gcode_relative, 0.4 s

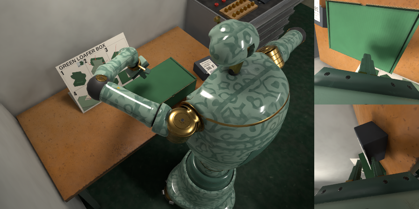R 336 -351 81, 90 38 -20, -23 2 -97, 30. L 502 79 202, 0 -37 -93, 0 93 -37, 0. Base. Camera -212 551 1189, 44 -35 -83, -63 -78 -1

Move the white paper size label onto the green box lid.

T1 G91 G1 X-0.2 Y0.1 Z0.4 A0.0 B0.0 C0.0 S0.0
